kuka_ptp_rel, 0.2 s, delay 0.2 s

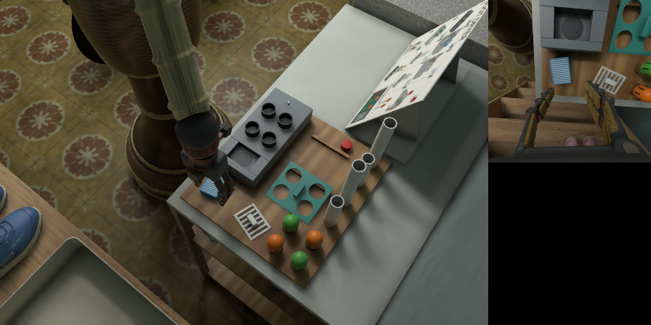R joints 19 40 37 70 0 34 52, 637 -208 92, 0 0 -100, 95 33 0, 69. Torso joints 417. Camera 1053 -411 1067, -38 28 -88, 64 76 -3

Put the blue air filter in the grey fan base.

PTP_REL {A1 -0.48, A2 -1.75, A3 1.88, A4 2.62, A5 0.98, A6 -3.16, A7 -1.85}
